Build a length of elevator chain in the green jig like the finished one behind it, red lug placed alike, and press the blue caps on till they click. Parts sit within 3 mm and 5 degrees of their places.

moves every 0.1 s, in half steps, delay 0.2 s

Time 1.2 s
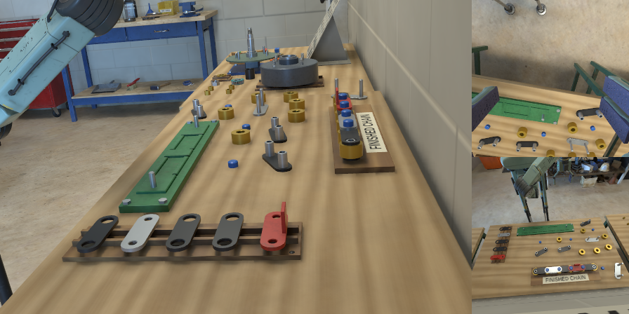C520 R405526574500600500496500600120e433509500

hold
B500501500
B502504499
B504508497
B505512495
B507516494
B509520492
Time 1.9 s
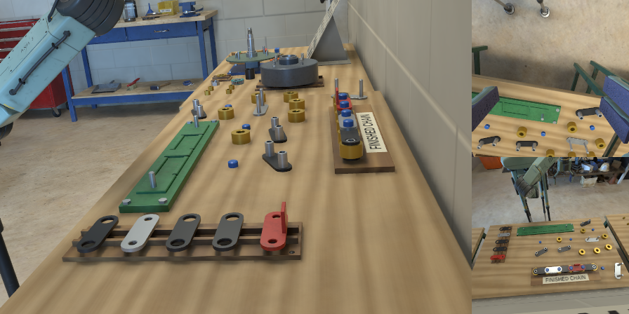C520 R406526575500600500497500600120e433509501

B511524491
B512527490
B513531489
B515534487
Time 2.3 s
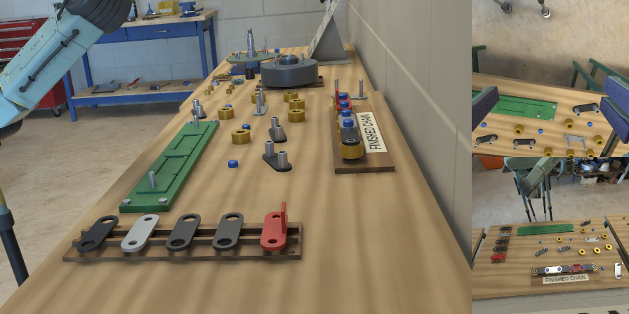C520 R410526580500600500499500600120e436509505

B516537486
B517539485
B518541484
B519542484
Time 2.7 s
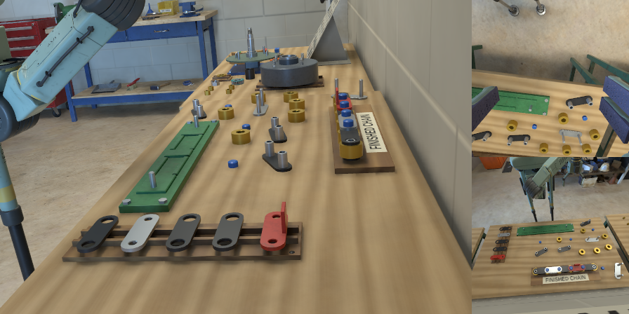C520 R420526592500600500503500600120e443509517

B520544483
B521546483
B521546482
B521546483
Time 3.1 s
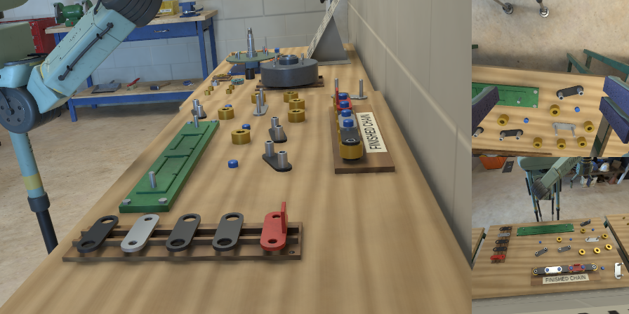C520 R431526604500600500508500600120e451509529

B521546482
B521547482
B520547482
B520546483
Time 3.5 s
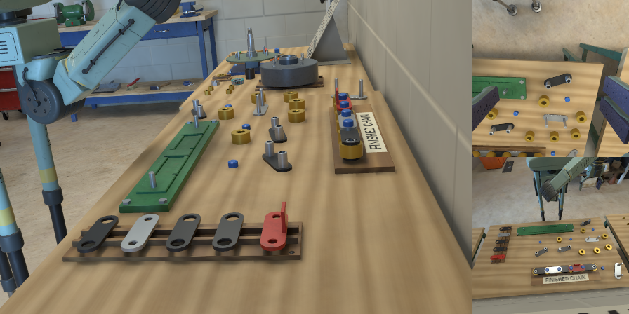C520 R443526616500600500513500599120e460509540

B519543484
B519542484
B518540485
B517539485
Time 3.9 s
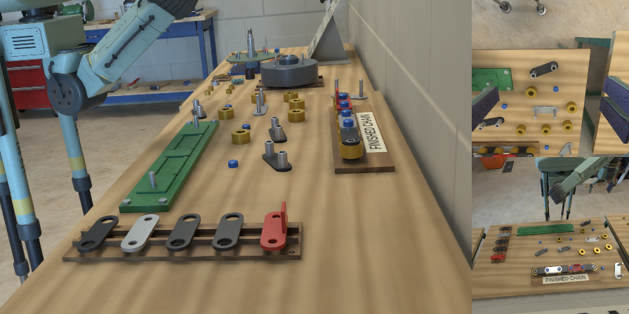C520 R455526627500600500517500599120e467509549

B516535487
B515533487
B513530489
B511527490
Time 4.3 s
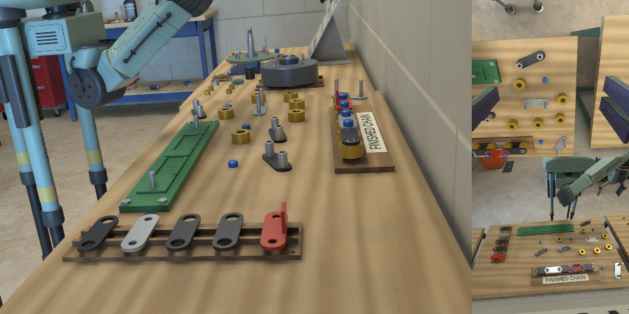C520 R467526638500600500521500598120e477509560

B510523491
B509519492
B507515494
B505512496
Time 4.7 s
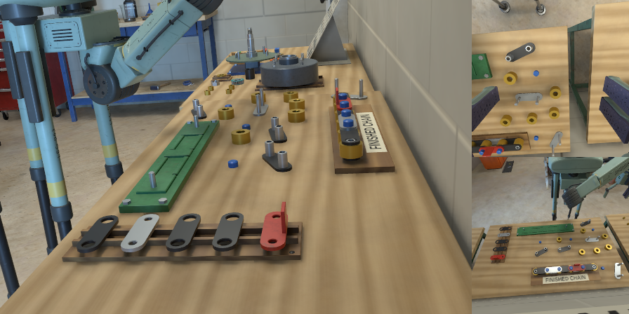C520 R475526644500600500524500597120e482509565

B503507498
B501503499
hold
hold
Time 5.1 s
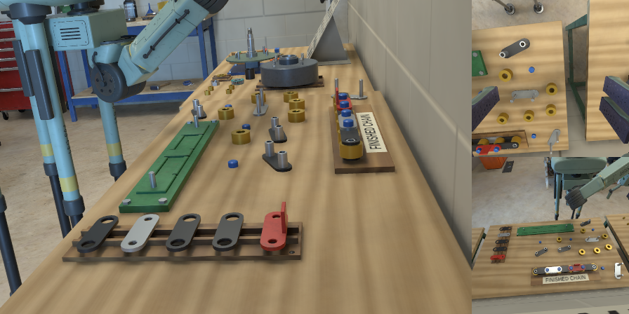C520 R478526646500600500525500597120e484509567

hold
hold
R512518487500500500480
R525538472500498500500
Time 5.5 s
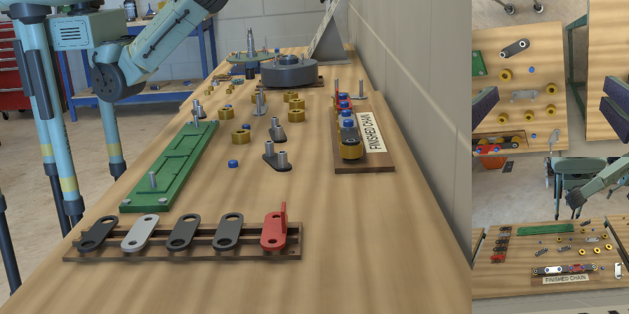C520 R478526646500600500525500597120e483509567

R540558457
R548568449500496500500
R550572446500496500500e495550438
R550572446500496500500e479538433
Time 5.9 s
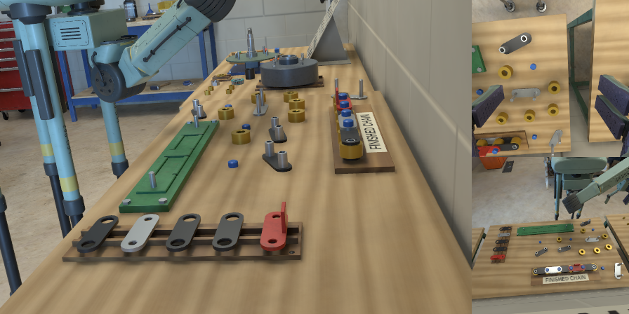C520 R483533641500600500524500597108e485515562

R551572444e469528431
R552572446500496500500e468528437
R550572446e463520443
R549574444500496498500e462522447
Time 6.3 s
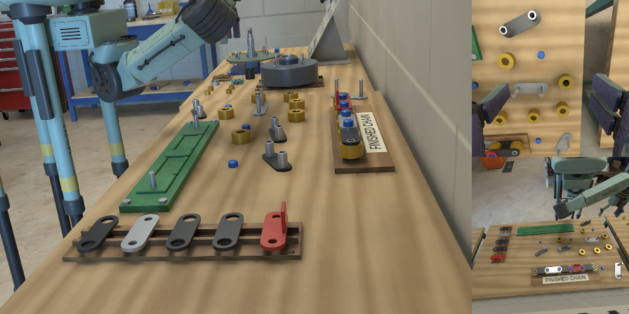C520 R493548630499600500522500598100e483524548

R551572444500496498500e469528451
R550572446e466518458
R542558456500498500500e473512469
R531544465500498498500e483516479
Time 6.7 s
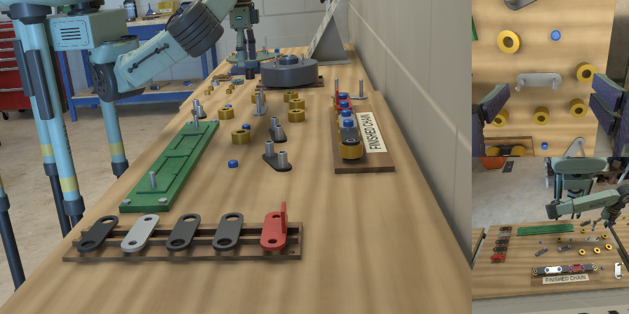C520 R504563619500600500519500598100e476530537

R517524482e494514489
R507510492
R500500500
hold
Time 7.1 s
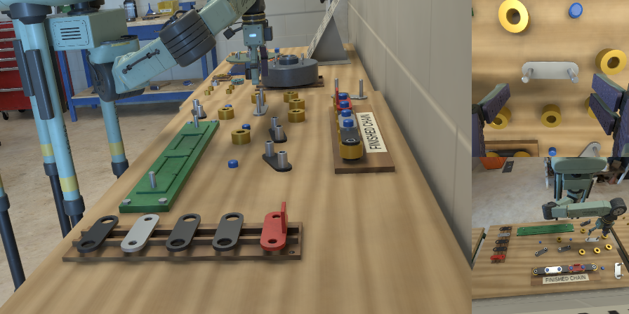C520 R510573611500600500518500598100e472533532

R500502502
R498520500
R498544500
R498562500
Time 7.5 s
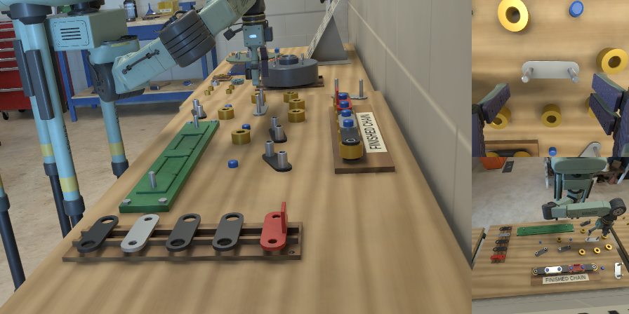C520 R510573611500600500518500598100e472533532

R500568500
R498556500
R498540500
R500518500
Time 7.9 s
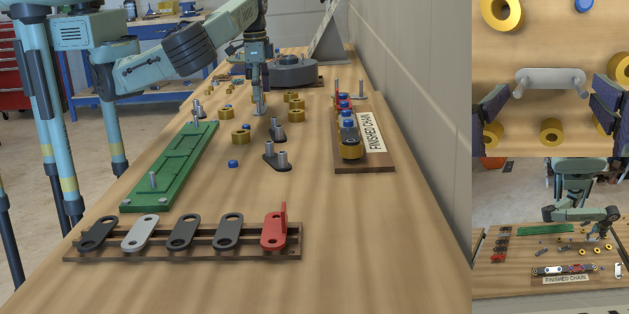C520 R510586611500600500518500598100e472538531

R500506500
hold
hold
R500500500500500500474
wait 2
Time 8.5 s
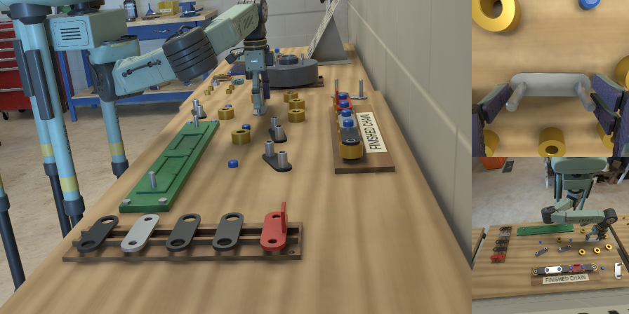C520 R510589611500600500518500598100e473541530

hold
hold
hold
hold
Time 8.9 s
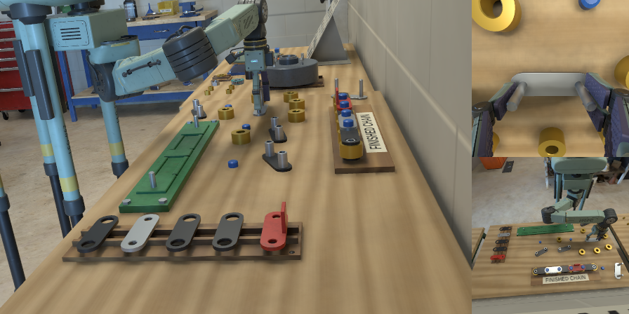C520 R510589611500600500518500598086e473541530

hold
R500496498
R493480487
R481464469
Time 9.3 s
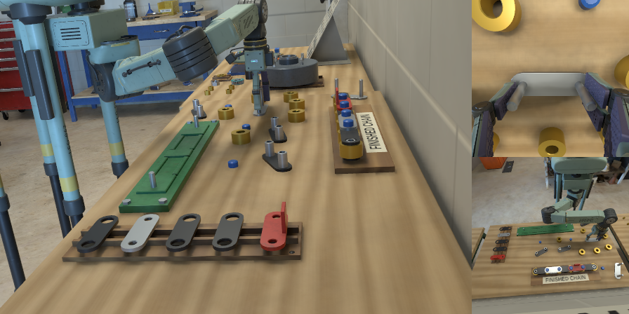C520 R510589611500600500518500598085e472541530

R463460445
R450464423e409480448
R442472410e386474445
R439478407498498502500e382488448
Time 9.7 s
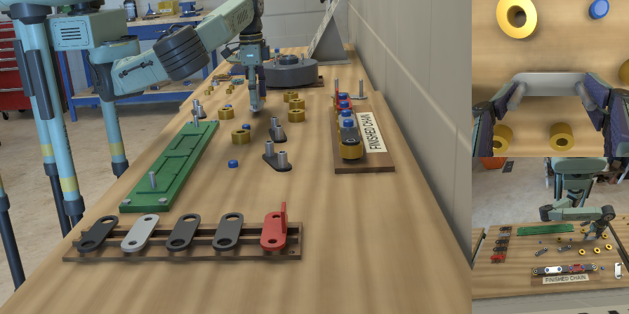C520 R505583604501600500518500598085e461539523

R439482407e378492457
R441482406e372494464
R438480405e360486475
R439480407500498500500e359486490
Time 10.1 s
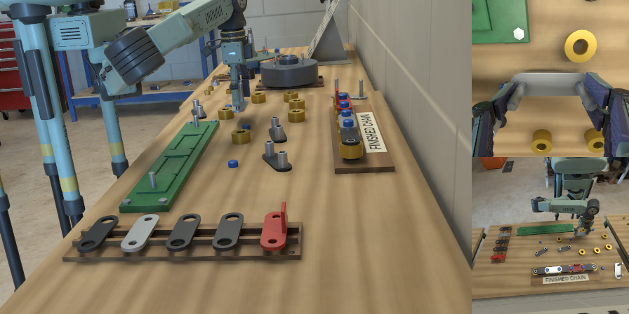C520 R493579585500600500517500599085e436536513

R439480409e355480503
R441480406e365492511
R441480406498498502500e371490520
R438484405e384508521
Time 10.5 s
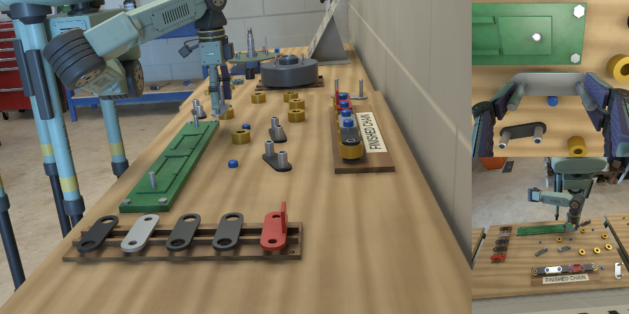C520 R482575568501600500516499599085e413535512

R439494407e389510528
R444510412e398514530
R460530437498498500500e429520522
R475544462e459530509
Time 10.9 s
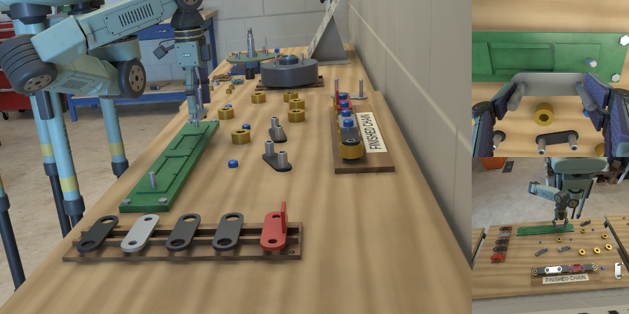C520 R468573547500600500515500599085e384537518

R493534485
hold
hold
R500498500
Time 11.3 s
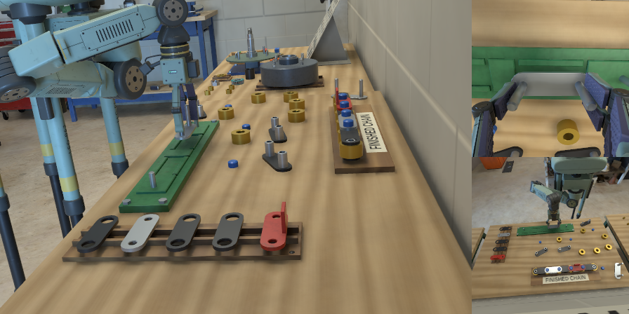C520 R464580540500600500514500599085e379541519

R500502500
R498514500502502500500
R497528503502504500500
R498530502
R500520500
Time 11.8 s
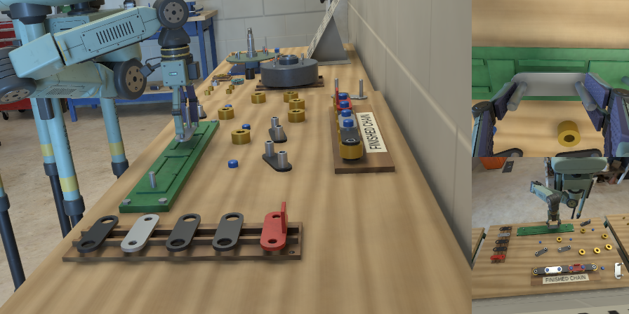C520 R463581540500600500514500599085e378542519

R500508500
hold
hold
hold
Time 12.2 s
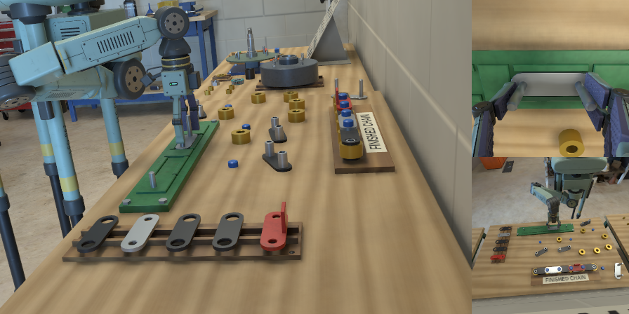C520 R463586540500600500516500599085e378544519

R500500500500500500515
hold
hold
hold
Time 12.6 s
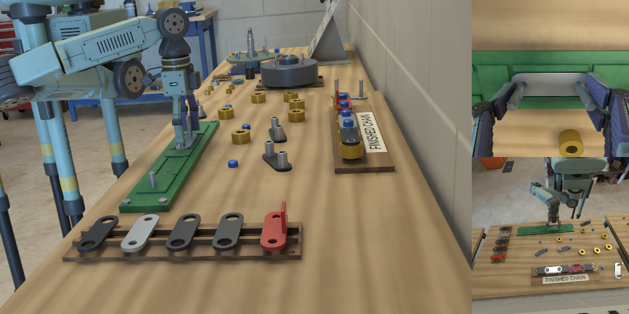C520 R463586540500600500516500599090e378544519

hold
hold
R500484500
R500456500
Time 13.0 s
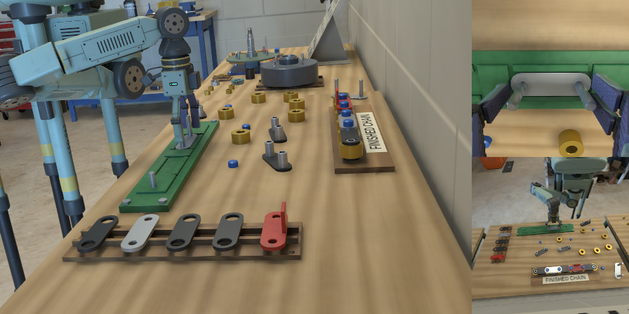C520 R463586540500600500516500599100e378544519

R512440510500506500500e517452504
R534440525500518500500
R556456543500530500500
R569478553500536500500
